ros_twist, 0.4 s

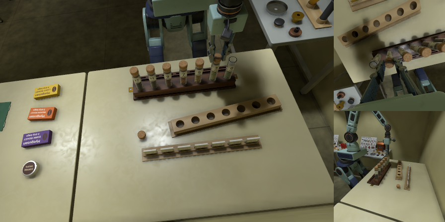R 405 109 189, 0 0 -100, 0 -100 0, 30. Base. Camera 868 -79 728, -44 -3 -90, 10 99 -8

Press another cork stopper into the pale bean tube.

twist: {linear: {x: 0.000, y: 0.000, z: -0.031}, angular: {x: 0.00, y: 0.00, z: 0.00}}
gripper: {position: 0.000}
cmd_vel: {linear: {x: 0.000, y: 0.000}, angular: {z: 0.000}}
